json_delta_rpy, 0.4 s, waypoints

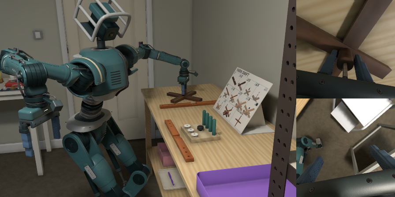R 196 -670 275, 0 0 -100, 0 -100 0, 110. L 276 692 46, 0 0 -100, -3 -100 0, 40. Base. Camera 781 -1296 659, -35 89 -31, 93 36 -3

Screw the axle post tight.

{"left": {"position": {"x": -0.5, "y": 0.1, "z": -0.3}, "rotation": {"roll": -0.4, "pitch": 0.2, "yaw": 44.6}, "grip": 0.00}}
